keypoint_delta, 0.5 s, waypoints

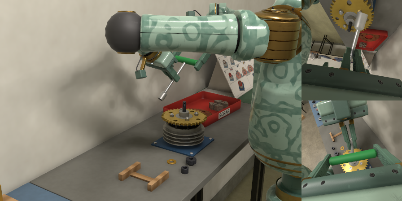R 112 288 1243, -55 70 -46, -63 1 78, 110. L 77 329 1216, 55 71 43, -62 1 78, 8. Base. Camera 1402, 0 32 95, 100 0 0

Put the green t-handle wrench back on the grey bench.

R534462527499504503502504505 L500500500506499494496499506 B500500500
